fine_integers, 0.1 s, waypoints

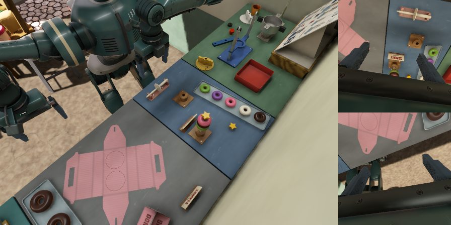R 347 -404 1116, 0 0 -100, 0 -100 0, 110. L 354 -5 1110, 0 -2 -100, -9 100 -2, 100. Base. Camera 778 -269 1627, -40 31 -86, 62 78 0
34674,-40430,111602,-31409,-7,4,11000,35366,-544,111020,1393,-31331,381,9965,0,0,0

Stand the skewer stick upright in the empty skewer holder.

34675,-40409,111612,-31412,-5,4,11000,35546,845,110785,3104,-31150,871,6883,22,-43,-4
